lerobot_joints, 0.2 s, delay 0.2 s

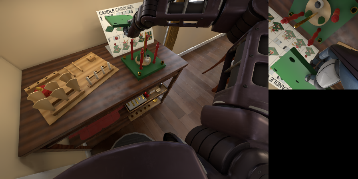R joints 119 41 -113 102 68 -45 -123, 636 -106 277, 95 32 0, 0 1 -100, 6, tips 12 28 103, 19 48 105, 2 46 104, -11 45 102, -23 46 92. Torso joints 537. Base. Camera 119 -19 484, 53 -12 -84, -22 -98 0
{"j1.pos": 119.1, "j2.pos": 41.3, "j3.pos": -113.1, "j4.pos": 102.0, "j5.pos": 67.9, "j6.pos": -44.6, "j7.pos": -122.7, "grip.pos": 8, "thumb_x.pos": 12.4, "thumb_y.pos": 28.2, "thumb_z.pos": 103.5, "index_x.pos": 18.8, "index_y.pos": 47.5, "index_z.pos": 104.7, "middle_x.pos": 2.2, "middle_y.pos": 46.2, "middle_z.pos": 104.4, "ring_x.pos": -11.0, "ring_y.pos": 45.2, "ring_z.pos": 101.7, "little_x.pos": -22.8, "little_y.pos": 46.2, "little_z.pos": 91.6, "t1.pos": 536.5, "forward.pos": 0.0, "left.pos": 0.0, "turn_left.pos": 0.0}

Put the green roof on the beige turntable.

{"j1.pos": 119.0, "j2.pos": 40.9, "j3.pos": -113.1, "j4.pos": 101.9, "j5.pos": 67.6, "j6.pos": -44.6, "j7.pos": -122.3, "grip.pos": 0, "thumb_x.pos": 14.0, "thumb_y.pos": 57.7, "thumb_z.pos": 88.3, "index_x.pos": 16.6, "index_y.pos": 34.4, "index_z.pos": 99.3, "middle_x.pos": 4.2, "middle_y.pos": 36.0, "middle_z.pos": 98.9, "ring_x.pos": -10.1, "ring_y.pos": 40.0, "ring_z.pos": 99.3, "little_x.pos": -22.8, "little_y.pos": 45.2, "little_z.pos": 91.6, "t1.pos": 536.6, "forward.pos": -19.9, "left.pos": -27.4, "turn_left.pos": -8.5}
